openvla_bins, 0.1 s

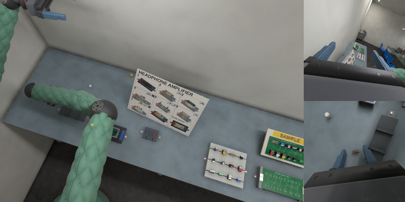R -532 -10 1267, 47 21 86, 26 89 -37, 50. L -311 -347 750, 99 15 7, -9 85 -52, 110. Camera 1230, 5 -39 -92

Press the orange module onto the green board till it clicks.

128 129 130 128 128 129 117 128 128 128 128 128 128 255
